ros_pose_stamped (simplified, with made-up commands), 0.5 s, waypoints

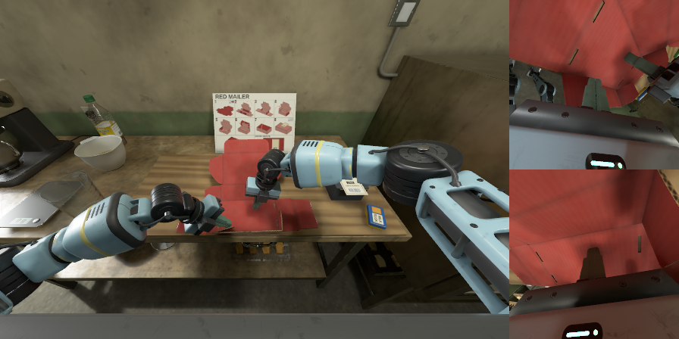R 503 -6 907, 0 22 -97, 1 -97 -22, 0. L 412 89 936, 21 -57 -80, 38 -70 60, 0. Base. Head 0 42. Camera 121 0 1429, 74 0 -67, 0 -100 0
right_pose: {position: {x: 0.5025, y: -0.0056, z: 0.9069}, orientation: {x: -0.994, y: -0.006, z: -0.002, w: 0.113}}
right_gripper: {position: 0.0000}
left_pose: {position: {x: 0.4118, y: 0.0888, z: 0.9359}, orientation: {x: 0.922, y: 0.218, z: 0.037, w: 0.317}}
left_gripper: {position: 0.0000}
base: {forward: 0.0000, left: 0.0000, turn_left: 0.000}
head: {pan: 0.000, tilt: 0.734}

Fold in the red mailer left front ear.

right_pose: {position: {x: 0.5024, y: -0.0055, z: 0.8946}, orientation: {x: -0.994, y: -0.005, z: 0.000, w: 0.112}}
left_pose: {position: {x: 0.4363, y: 0.1204, z: 0.9628}, orientation: {x: 0.924, y: 0.216, z: 0.019, w: 0.315}}
left_gripper: {position: 0.0049}
base: {forward: 0.0001, left: 0.0000, turn_left: 0.000}
